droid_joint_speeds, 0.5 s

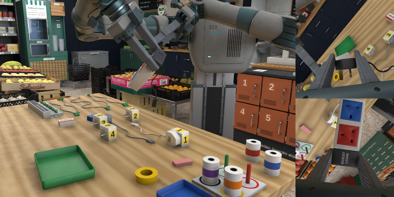R joints 90 52 -73 78 -53 102 150, 598 -297 289, -28 58 -76, -84 24 49, 55. L joints 86 -11 -74 121 -142 90 31, 438 -308 327, 53 -67 -53, -81 -21 -54, 47. Torso joints 712. Camera 1394 -271 364, -97 -6 -23, -6 100 0

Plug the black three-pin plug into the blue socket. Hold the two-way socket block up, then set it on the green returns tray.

[-0.07, 0.04, 0.11, 0.18, 0.37, -0.44, 0.51, 0.65, -0.01, 0.10, -0.04, -0.12, -0.09, -0.26, -0.21, 0.71, 0.000]
